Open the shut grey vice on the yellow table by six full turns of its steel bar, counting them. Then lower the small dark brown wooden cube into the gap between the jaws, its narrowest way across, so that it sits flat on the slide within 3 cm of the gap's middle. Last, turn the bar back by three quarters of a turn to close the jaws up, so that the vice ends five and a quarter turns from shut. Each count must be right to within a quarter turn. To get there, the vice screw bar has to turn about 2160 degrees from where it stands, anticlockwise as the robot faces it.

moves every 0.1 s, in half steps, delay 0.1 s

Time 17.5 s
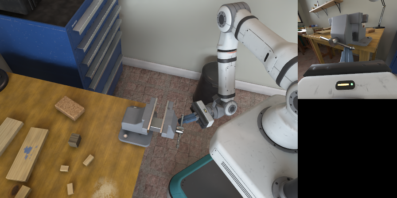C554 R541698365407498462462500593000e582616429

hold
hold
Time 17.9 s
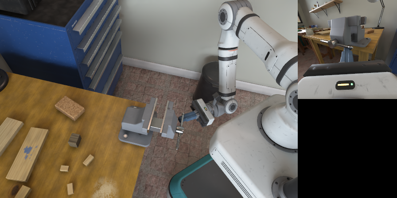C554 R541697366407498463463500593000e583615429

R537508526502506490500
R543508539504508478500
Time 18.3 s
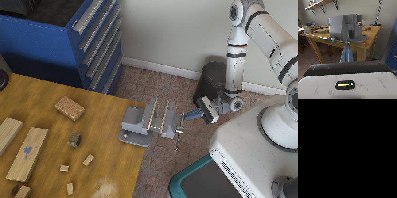C554 R547699371406505466466502594000e595612432

R481466570504512465500
R457452565504512465500
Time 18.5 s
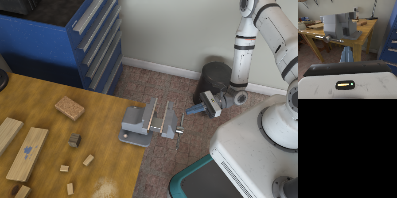C554 R549698376406514469470503595000e599601433

R439442556506512466500
R427438548506512466500
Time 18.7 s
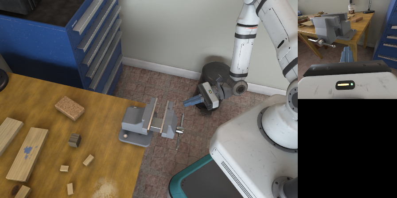C554 R545693385408529475475506597000e593587429

R420438539507510470500
R414440530508512473500
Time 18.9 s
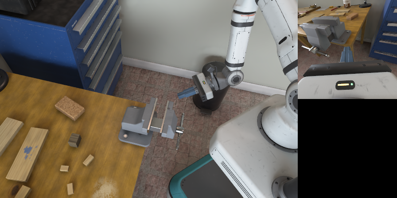C554 R538687390411541479480506598000e584571422

R411442523508512473500
R405446514508514473500
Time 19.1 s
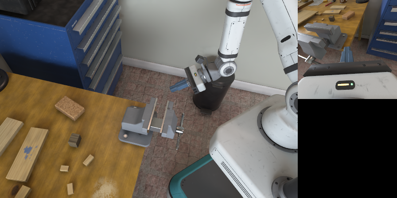C554 R529681393415551483484506599000e575558412

R402452505509514476500
R401458496509514476540
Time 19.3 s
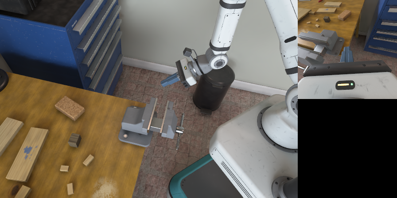C554 R520675395420559489489504599000e568547399

R401466485509514476540
R402474472510514474540
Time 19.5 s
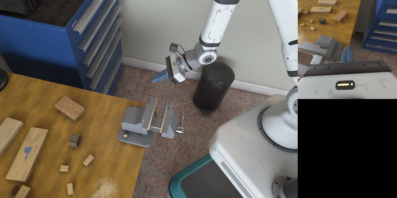C554 R512672395424564493493502600000e563540388

R404486458510514474540
R406494448508514473540
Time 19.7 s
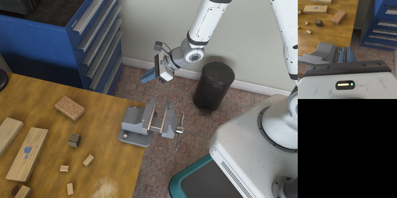C554 R499669393432573500499499600009e559535377

R411502442506514472540
R412508438504514472540
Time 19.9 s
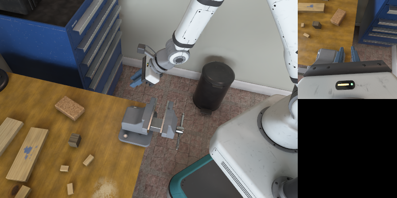C554 R490668388439579506504495600027e554534367

R415516435501512473532
R418522434500510472500
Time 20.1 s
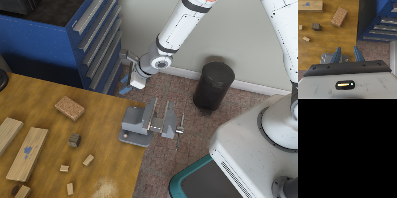C554 R480669381448585510508493599045e549535359

R420526434498510471500
R420530432495508473500
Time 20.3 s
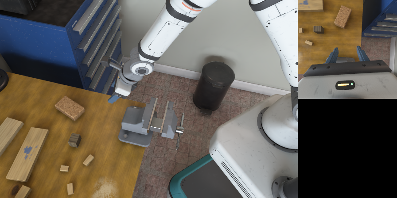C554 R472671374457590512511492599063e544538354

R420536432493508472500
R423538431491506471500
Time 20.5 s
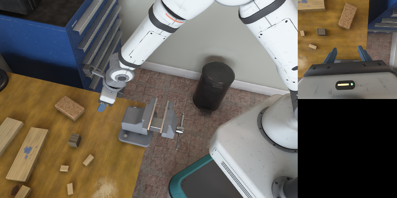C554 R463674368467594512514492599068e537543349

R423538431489506472500
R426536430488506474500
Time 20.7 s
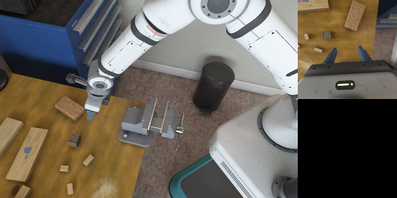C554 R455678361477597510516493599068e531551345

R432536435488506474500
R441532440489504477500
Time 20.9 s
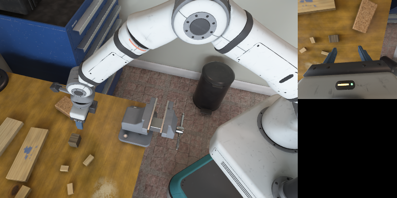C554 R450681355484598507517495598068e525560342

R456522456491502484500
R472512471493502491500
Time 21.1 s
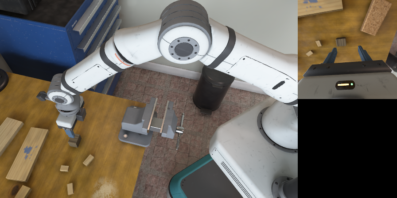C554 R442685347496600503519498598068e519571340

R488504487
R495502496
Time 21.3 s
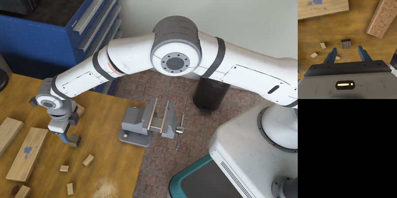C554 R438687344500600501519499598068e517577339

hold
hold
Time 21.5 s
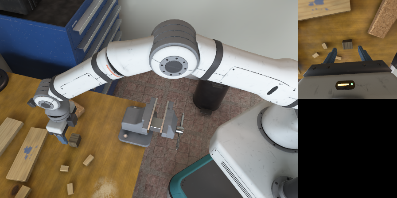C554 R438687343500600500520500598068e517578339

R502510501
R504524500
